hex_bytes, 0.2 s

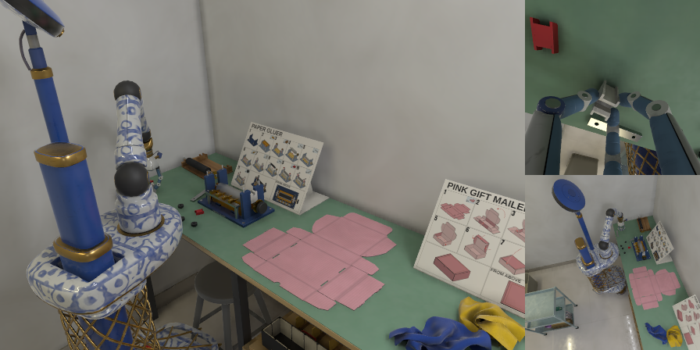R -546 879 1800, 0 100 0, 60 0 -80, 24, tips 0 -29 147, 13 8 147, -13 8 148. Base. Camera 915, -2 43 90, 100 6 0

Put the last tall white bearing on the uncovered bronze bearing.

800800800800800800F158008147F67F87EC8088027F4803800800800
